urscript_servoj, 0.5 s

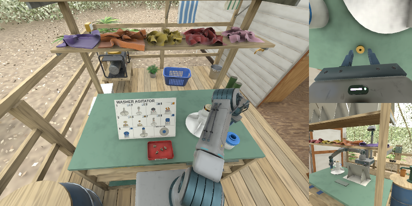R joints 29 72 -31 65 39 53 0, 521 -459 40, 0 0 -100, 91 42 0, 44. Torso joints 612. Base. Camera 4 145 825, 70 -4 -71, -6 -100 0
servoj([0.5098, 1.2557, -0.5488, 1.1266, 0.6724, 0.9301, -0.0020])
rq_move(152)
set_torso([0.612])
set_base([0.000, 0.000, 0.0000])

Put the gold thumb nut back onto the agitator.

servoj([0.5174, 1.2931, -0.5340, 1.1134, 0.6794, 0.9014, -0.0037])
set_base([0.000, 0.000, -0.0002])
